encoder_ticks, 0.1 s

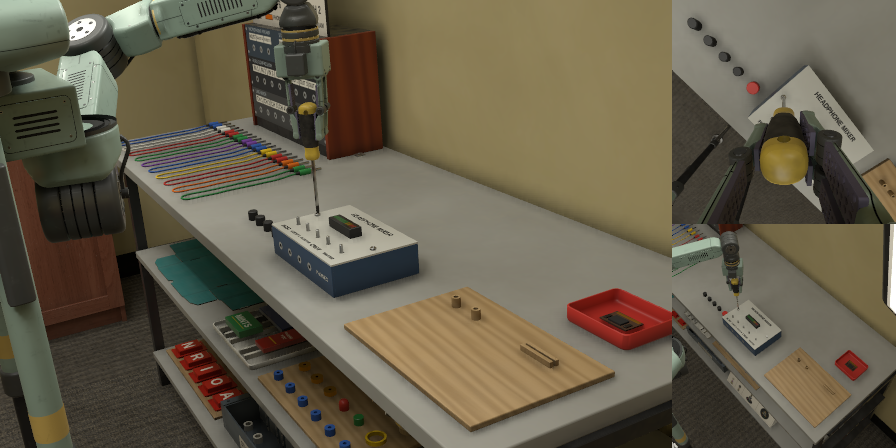R joints -74 115 73 101 62 100 -79, 660 131 225, 0 0 -100, 72 -69 0, 30. Torso joints 609. Base. Camera -8 -1182 576, 44 83 -34, 86 -50 -8
1212,3359,2881,3192,2750,3188,1144,30,609,0,0,2048

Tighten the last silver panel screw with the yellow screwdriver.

1213,3367,2888,3189,2744,3181,846,19,609,0,0,2048
